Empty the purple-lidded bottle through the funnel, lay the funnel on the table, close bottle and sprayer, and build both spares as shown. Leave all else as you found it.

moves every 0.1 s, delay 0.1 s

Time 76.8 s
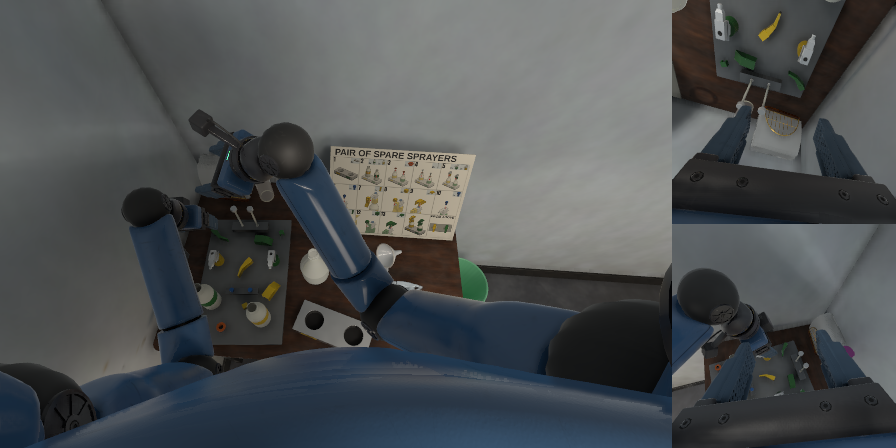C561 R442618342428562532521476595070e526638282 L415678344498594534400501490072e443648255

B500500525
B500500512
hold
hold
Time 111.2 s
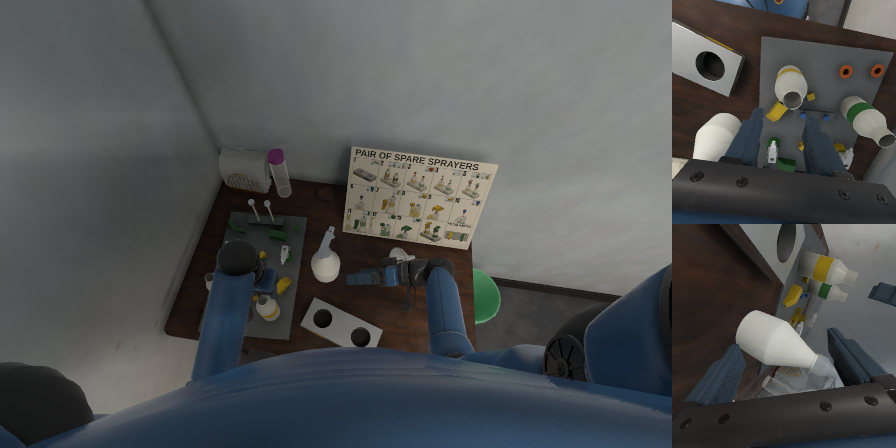C561 R514718325410543507458416465094e555649256 L454700307501600501401500514043e446648228

R500492478459511505500 L496505496
R499493478459511505500
R498493478458511505500 L500500500500499501500
R498493479458511504500
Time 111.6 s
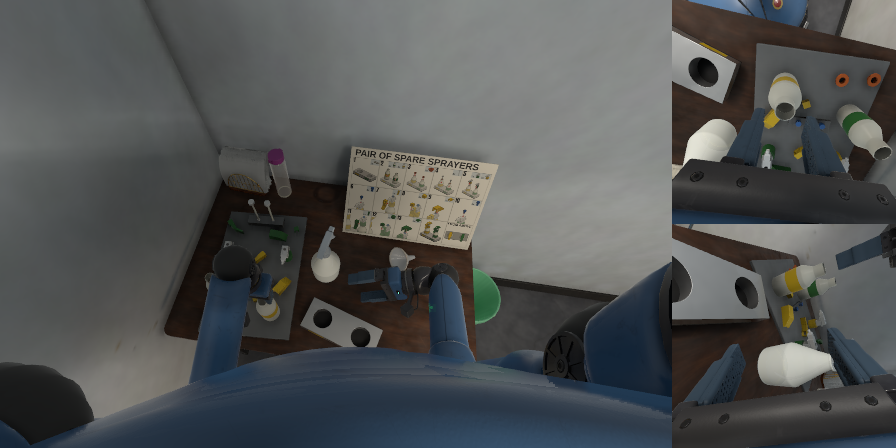C561 R514715315407537497464411529094e554649251 L453702306501600500401500513043e446648226

R498493480459510504500 L501500500500500500500
R498493480459510504500
R498493481458509503500
R499493483459508502500
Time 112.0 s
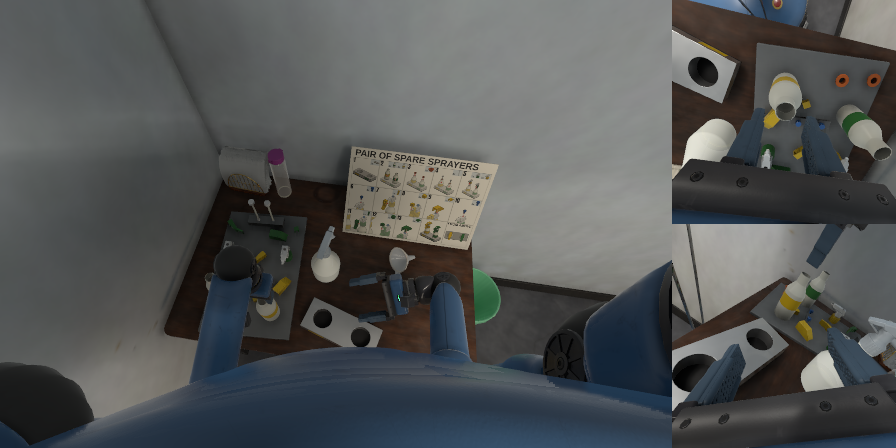C561 R514712306405529491476446581094e553649248 L453702306500600500401500513043e446648226

R499494485463507501500
R499495487470505501500
R499496491479503501500
R499498495487502501500
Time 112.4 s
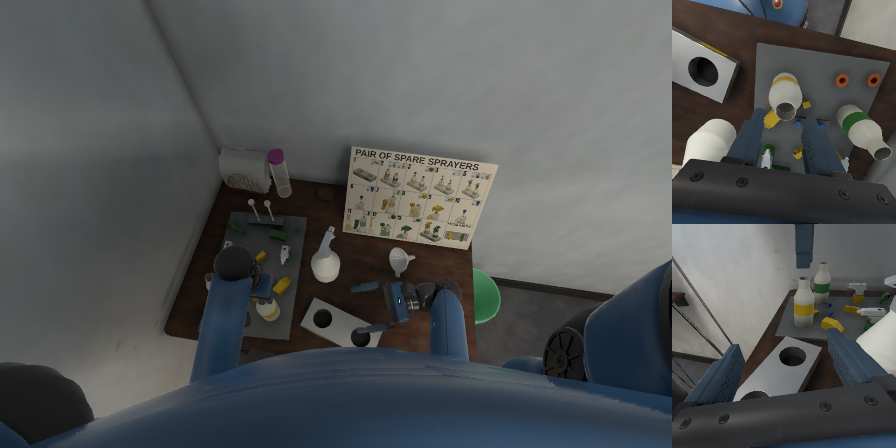C561 R513709300403522487485493599094e552649245 L453702306500600500401500513043e446648226

R500499497
R500499499499500500500
R500500500
hold
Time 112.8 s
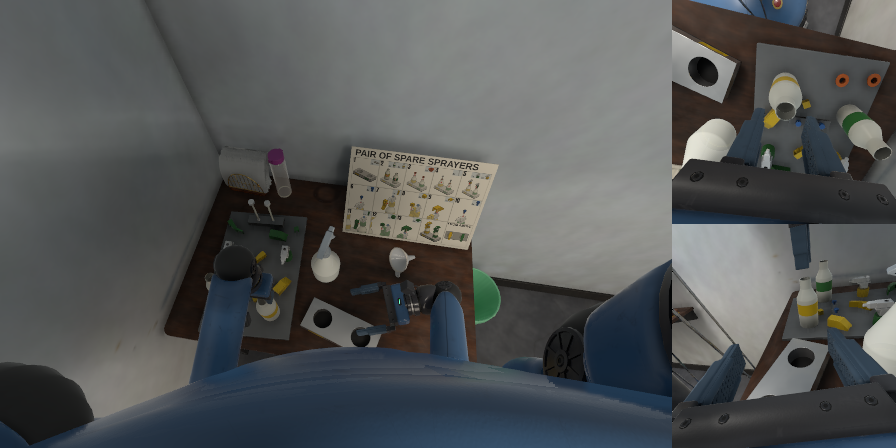C561 R513709299403520487487501599094e552649245 L453702306500600500401500513043e446648226

hold
L499503500
L499507499
L499512499500501500500
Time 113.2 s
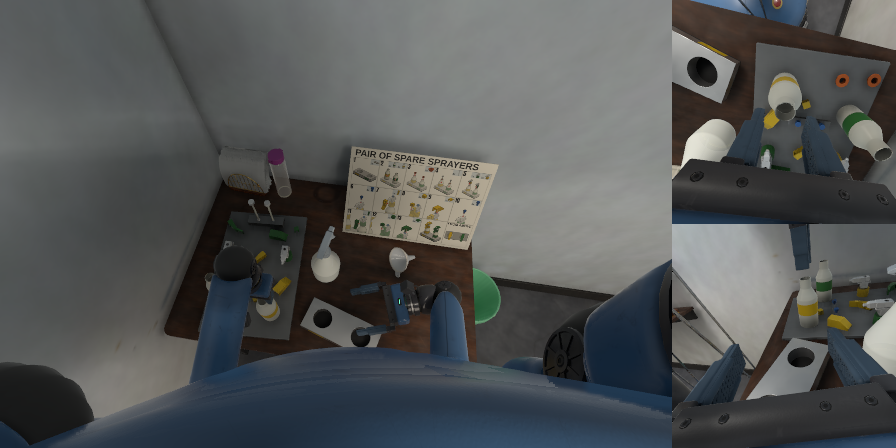C561 R513709299403520487486501599094e552649245 L453703306500600500401500513043e446648226

L499515500
L499517500
L500517500
L500514500
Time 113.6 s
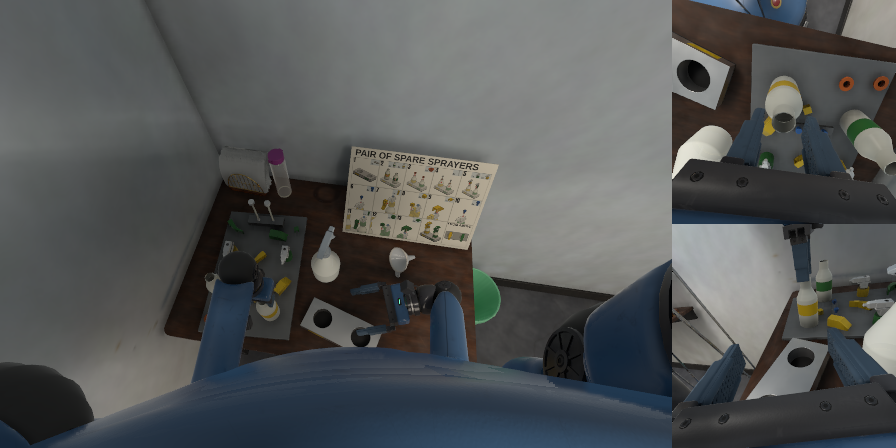C561 R513709299403521487486501599094e552649245 L453710305500600500401500514043e446648226

L500510500
L500506500
L500503500
hold
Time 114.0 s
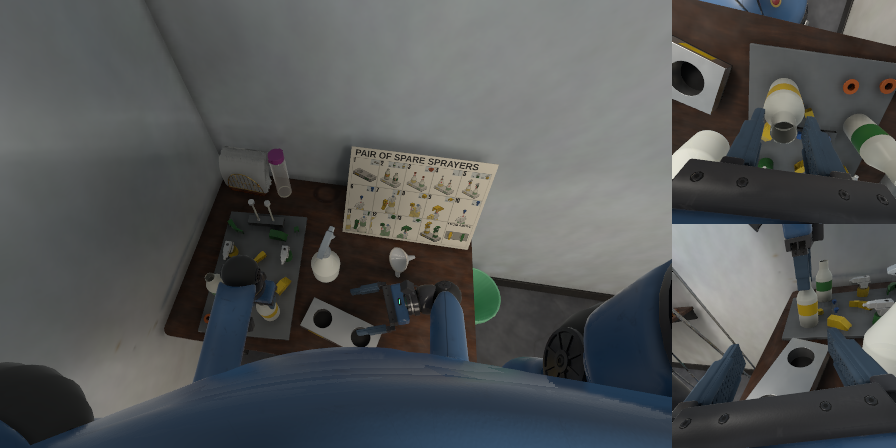C561 R513709299403521487486501599094e552649245 L453714305500600500401500514043e446648226

hold
L500500499500501500479
hold
L500500500
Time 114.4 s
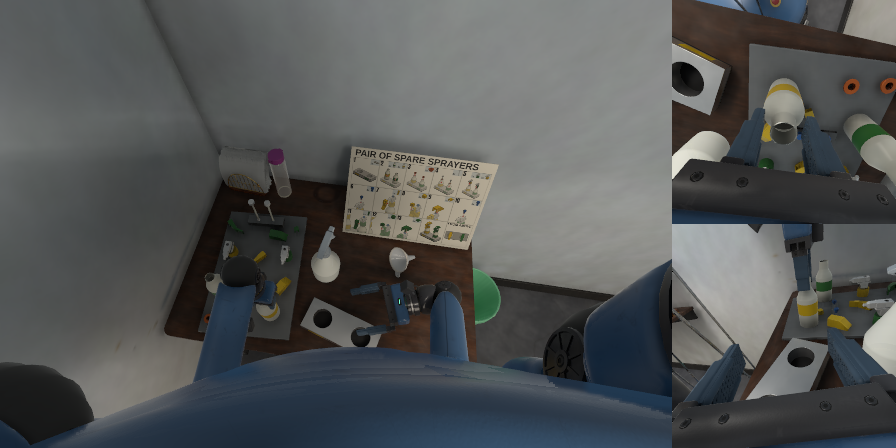C561 R513709299403520487486501599094e552649245 L453714305500600500401500515043e446648226

hold
hold
L500500500500499500492
hold
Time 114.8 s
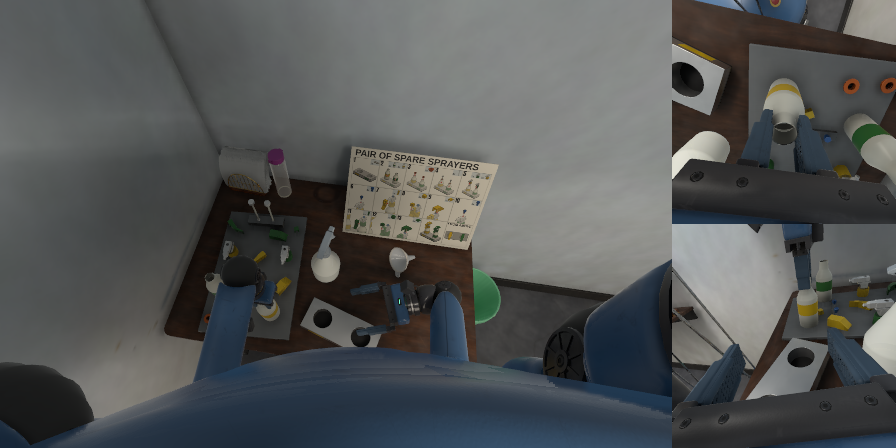C561 R513709299403520487486501599094e552649245 L453714305500600500401500514027e446648226

hold
L500497500500501500504
L500493500
L502486500500502500500
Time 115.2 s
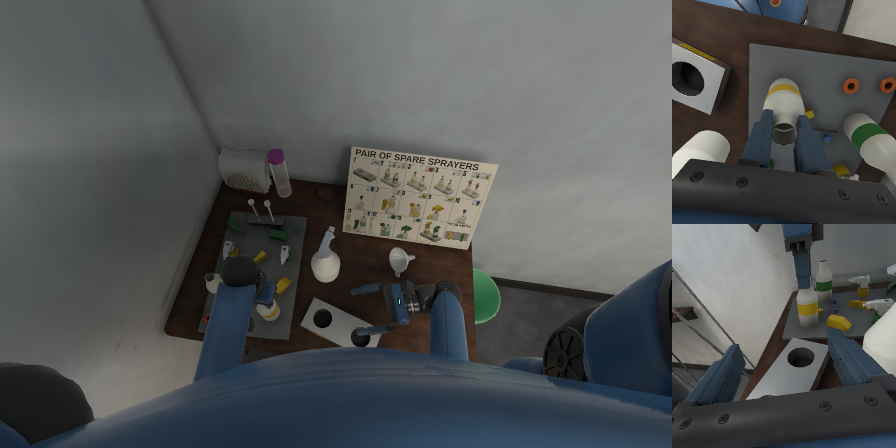C561 R513709299403520487486501599094e552649245 L453713305500600500401500515027e446648226

L506480499500503500500
L514476498500507500500
L524475497499511500500
L536478496499514500500
